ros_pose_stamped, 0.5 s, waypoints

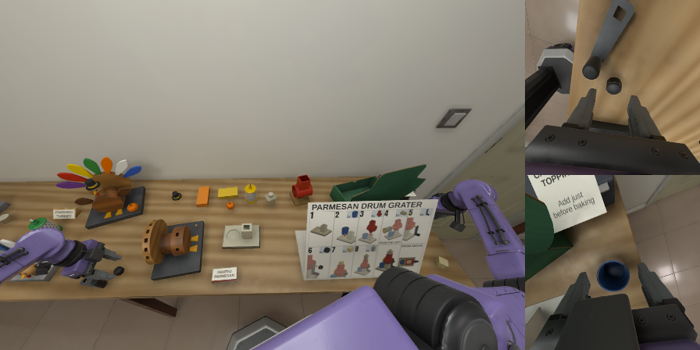R 235 -801 919, 22 -13 -97, -51 -86 0, 80. L 508 368 900, -5 -25 -97, 98 -21 0, 52. Base. Camera 125 -31 1548, 65 -27 -71, -38 -92 0
right_pose: {position: {x: 0.2347, y: -0.8011, z: 0.9189}, orientation: {x: 0.957, y: -0.261, z: 0.125, w: 0.034}}
right_gripper: {position: 0.0800}
left_pose: {position: {x: 0.5077, y: 0.3676, z: 0.8999}, orientation: {x: 0.770, y: 0.624, z: -0.101, w: 0.081}}
left_gripper: {position: 0.0516}
base: {forward: 0.0000, left: 0.0000, turn_left: 0.000}

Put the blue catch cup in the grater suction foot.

right_pose: {position: {x: 0.2340, y: -0.8007, z: 0.8848}, orientation: {x: 0.956, y: -0.261, z: 0.126, w: 0.034}}
left_pose: {position: {x: 0.5079, y: 0.3676, z: 0.8688}, orientation: {x: 0.765, y: 0.631, z: -0.100, w: 0.082}}
base: {forward: 0.0001, left: 0.0000, turn_left: 0.000}
